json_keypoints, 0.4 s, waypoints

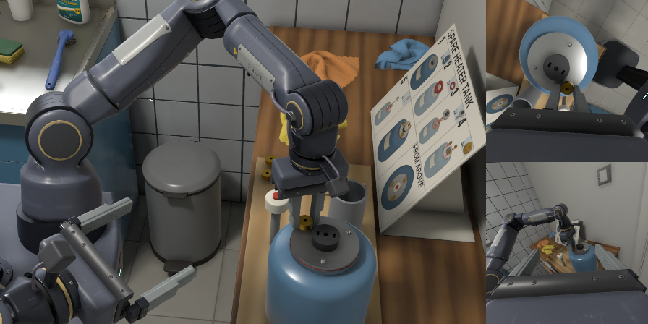R 300 -138 1173, 63 77 -14, 74 -64 -21, 110. L 490 111 982, 0 0 -100, -93 -36 0, 25. Base. Camera 448 -664 1773, -6 75 -66, 100 10 2
{"right": {"points": [224.3, -229.5, 1190.0, 251.7, -95.8, 1187.1, 347.5, -179.3, 1159.6]}, "left": {"points": [489.8, 111.7, 1101.9, 469.3, 103.5, 981.8, 510.9, 119.5, 981.9]}, "base": [0.0, 0.0, 0.000]}

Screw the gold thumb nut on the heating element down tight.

{"right": {"points": [224.0, -229.7, 1190.0, 251.4, -96.1, 1187.1, 347.2, -179.5, 1159.6]}, "left": {"points": [490.3, 111.8, 1101.0, 461.4, 104.8, 981.0, 519.4, 118.3, 981.0]}, "base": [-0.1, 0.0, 0.000]}
